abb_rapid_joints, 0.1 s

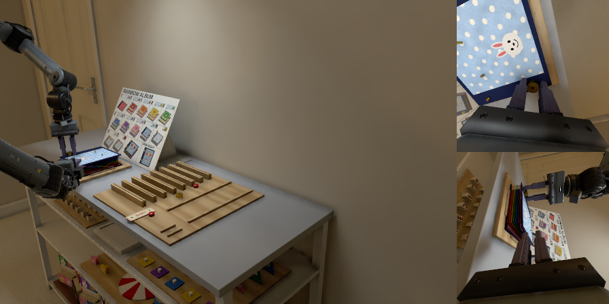R joints -23 22 -22 79 -28 38 79, 299 -89 84, 64 77 -5, -1 7 100, 13. L joints 62 25 -111 93 -57 -27 -144, 351 109 69, 1 -1 -100, -87 49 -1, 27. Torso joints 632. Base. Camera -158 -1316 555, 66 67 -34, 71 -70 -1
T_ROB_R: MoveAbsJ [-22.6,21.8,-21.6,79.2,-28.1,37.5,78.8], vmax, fine, tool0;
T_ROB_R: g_MoveTo 13.2;
T_ROB_L: MoveAbsJ [62.1,24.7,-110.9,93.3,-57.2,-27.5,-144.3], vmax, fine, tool0;
T_ROB_L: g_MoveTo 26.7;
Set_torso [631.9];
Set_base [0.0,0.0,0.0];

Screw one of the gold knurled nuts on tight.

T_ROB_L: g_MoveTo 22.6;
